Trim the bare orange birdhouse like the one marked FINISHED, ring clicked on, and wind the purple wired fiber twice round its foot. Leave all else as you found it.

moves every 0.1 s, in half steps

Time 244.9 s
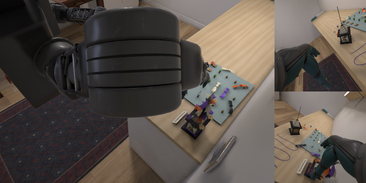C552 R556637364499600500571501570096t515488623i521606624m504606625r487607622e500532287 L481653459501600499429500430096t515512623i521394624m504394625r487393622e388625490

hold
R500494500 L500494500
R500480500e499480502 L500480500e500482500
R500464500e500464500 L500464500e500464500
R502454501e500454500 L502454501e500454500
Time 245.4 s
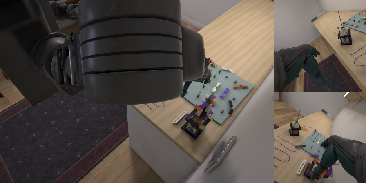C552 R556631364499600500571500570096t515488623i521606624m504606625r487607622e500528287 L481648459501600500429500430096t515512623i521394624m504394625r487393622e388622490

R500454500e499454502 L500456500e500456500
R500460500e503460499 L500460500e498458499
R500476500e506476496 L500476500e498470499
hold
hold
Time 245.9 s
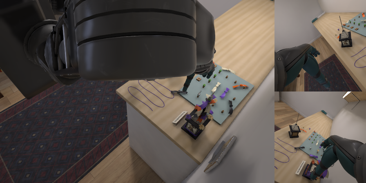C552 R556624364499600500571501570096t515488623i521606624m504606625r487607622e501520287 L481641459501600499429500430096t515512623i521394624m504394625r487393622e388613490

hold
R500498500
L500498500
R496500500499500502500 L498492504503502499500
R487502499499500508500e497498501 L498482510504504500500
R472506498499500517500e498510486 L495460522510508498500
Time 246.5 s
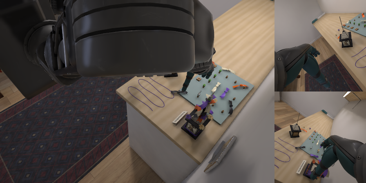C552 R555624364497600499571503570096t515488623i521606624m504606625r487607622e500520287 L481639461501600501428502431096t515512623i521394624m504394625r487393622e388612491

R452510498499500530500e500530467 L490434537520514496500
R431510497499500541500 L485416548524518496500
R416508497498500552500 L485408552526520496500
R414502496497500554500 L488418545524516496500
R422496497497500549500 L493444530517512497500
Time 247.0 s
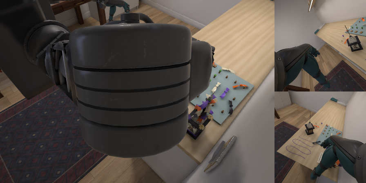C552 R535626363460592498565530570096t515488623i521606624m504606625r487607622e500530277 L478618473507597521419518444096t515512623i521394624m504394625r487393622e382601497

R437494498498500539500 L495470515
R457496498498500528500 L499488508503502499500
R477498498500500515500
R492500499499500506500 L500500500
hold
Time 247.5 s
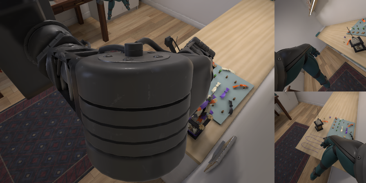C552 R524624362441581497557544570096t515488623i521606624m504606625r487607622e501534275 L477614475508597525417521447096t515512623i521394624m504394625r487393622e380599498

hold
hold
R500500500 B500500497
B500500491
B500500484
B500500477
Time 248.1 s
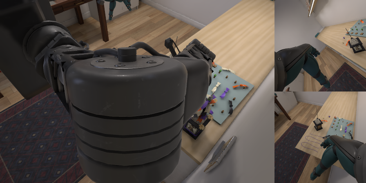C552 R524624360441581498558544568096t515488623i521606624m504606625r487607622e499534273 L480614473509597524416521449096t515512623i521394624m504394625r487393622e383599499

B500500471
B500500464
B500500458
B500500452
B500500446
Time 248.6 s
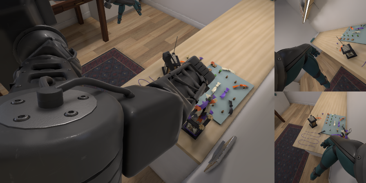C552 R522624343441581507567544559096t515488623i521606624m504606625r487607622e484534261 L493614462512597523410521462096t515512623i521394624m504394625r487393622e401599501

B500500441
B500500436
B500500432
B500500428
B500500424
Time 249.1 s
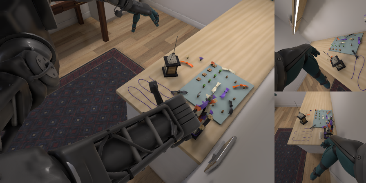C552 R512624317445581521580544541096t515488623i521606624m504606625r487607622e456534246 L513614439517597519403521484096t515512623i521394624m504394625r487393622e433599499

B500500421
B500500418
B500500416
B500500415
B500500415
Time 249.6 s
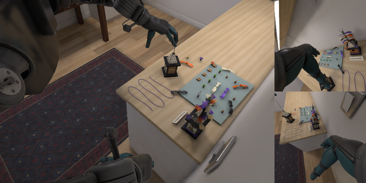C552 R490624288454581537589544515096t515488623i521606624m504606625r487607622e415534237 L529614404522597513403521514096t515512623i521394624m504394625r487393622e471599485

B500500414
B500500414
B500500415
B500500417
B500500419
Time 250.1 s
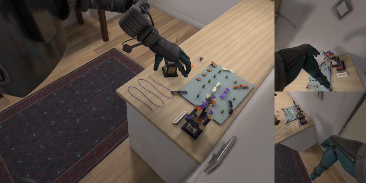C552 R460624266468581549589544487096t515488623i521606624m504606625r487607622e373534242 L533614364525597505413520544096t515512623i521394624m504394625r487393622e503599459

B500500422
B500500425
B500500428
B500500431
B500500436
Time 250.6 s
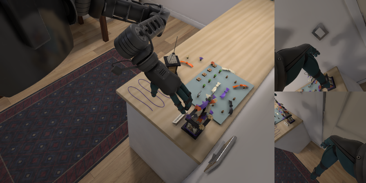C552 R429624255482581556582544463096t515488623i521606624m504606625r487607622e339534256 L526614330526597498428520566096t515512623i521394624m504394625r487393622e524599430

B500500441
B500500447
B500500453
B500500459
B500500464
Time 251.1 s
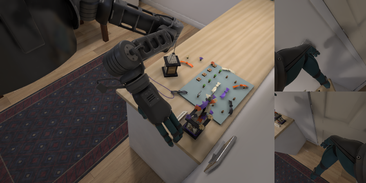C552 R407624253493581559573544448096t515488623i521606624m504606625r487607622e319534271 L516614308525597493442521579096t515512623i521394624m504394625r487393622e533599406

B500500471
B500500478
B500500485
B500500491
B500502497
